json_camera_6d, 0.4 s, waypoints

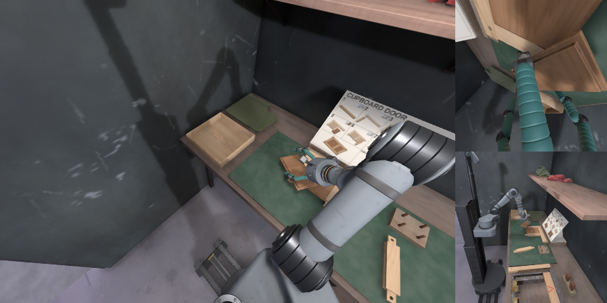R 321 57 793, -19 -11 98, 19 97 14, 115. Base. Camera 1590, 0 -60 -80
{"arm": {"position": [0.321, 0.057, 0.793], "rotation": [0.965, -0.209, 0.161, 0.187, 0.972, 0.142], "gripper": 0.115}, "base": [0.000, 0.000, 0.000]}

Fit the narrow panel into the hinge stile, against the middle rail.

{"arm": {"position": [0.434, 0.108, 0.756], "rotation": [0.986, 0.132, -0.098, -0.119, 0.984, 0.131], "gripper": 0.105}, "base": [0.000, 0.000, 0.000]}
